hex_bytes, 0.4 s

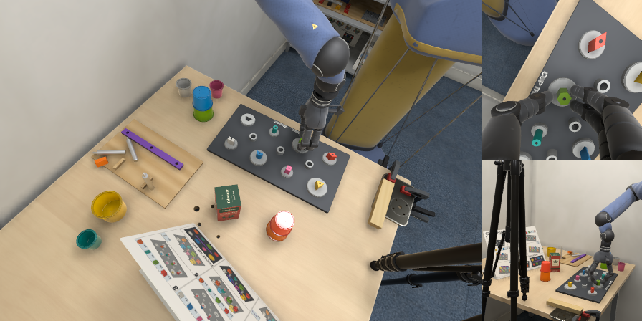R 274 731 512, 0 100 -7, -4 -7 -100, 30, tips 0 -27 176, 15 25 178, -15 26 178. Base. Camera 783, 6 87 49, 100 -7 0

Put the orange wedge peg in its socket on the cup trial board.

7F780676D800800800CA8800800800800800800800810801800800800
